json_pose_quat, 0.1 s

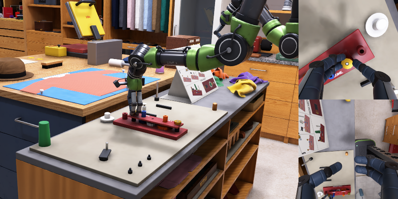R 364 -322 323, -5 0 -100, -100 -4 5, 25, tips 0 -22 129, 12 21 131, -12 21 131. L 570 181 72, -1 1 -100, 77 -64 -2, 17, tips 0 17 144, 12 -15 145, -12 -18 146. Base. Camera -113 1282 480, 47 -84 -27, -87 -50 5
{"right": {"position": [0.364, -0.322, 0.323], "rotation": [0.018, 0.719, -0.694, -0.019], "gripper": 0.025, "thumb": [0.000, -0.022, 0.129], "index": [0.012, 0.021, 0.131], "middle": [-0.012, 0.021, 0.131]}, "left": {"position": [0.570, 0.181, 0.072], "rotation": [0.009, -0.906, -0.423, 0.003], "gripper": 0.017, "thumb": [0.000, 0.017, 0.144], "index": [0.012, -0.015, 0.145], "middle": [-0.012, -0.018, 0.146]}, "base": [0.000, 0.000, 0.000]}

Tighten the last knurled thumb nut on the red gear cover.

{"right": {"position": [0.364, -0.322, 0.324], "thumb": [0.000, -0.021, 0.130], "middle": [-0.012, 0.020, 0.131]}, "left": {"position": [0.570, 0.180, 0.072], "rotation": [0.009, -0.974, -0.226, 0.001], "gripper": 0.002, "thumb": [0.000, 0.002, 0.137], "index": [0.012, -0.004, 0.141], "middle": [-0.012, -0.003, 0.141]}}
